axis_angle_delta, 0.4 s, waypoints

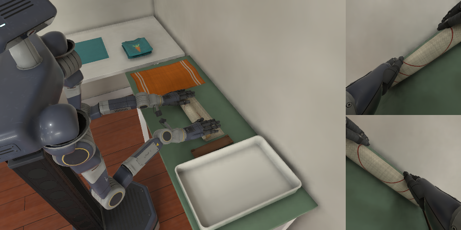R 559 -43 786, 47 3 -88, 88 6 47, 29, tips 55 104 74, 26 142 99, 4 153 103, -18 145 98, -40 122 85. L 544 179 785, 47 3 -88, -88 -6 -47, 30, tips 56 -104 74, 27 -143 97, 5 -153 102, -17 -142 101, -40 -123 85. Base. Camera 221 -670 1681, 21 66 -72, 93 -36 -6

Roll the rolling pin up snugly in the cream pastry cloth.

right position: -0.1 0.0 -0.2; rotation: -0.46 0.88 0.12 0.1; gripper: 2.9; thumb: 0.0 0.0 0.0; index: 0.0 0.3 -0.4; ring: 0.0 0.0 0.0
left position: -0.1 0.1 -0.2; gripper: 3.0; thumb: -0.1 0.0 0.1; index: 0.0 0.0 0.0; middle: 0.0 0.0 -0.1; ring: 0.0 -0.3 -0.4; little: 0.0 0.0 0.0
base: 0.0 0.0 0.0
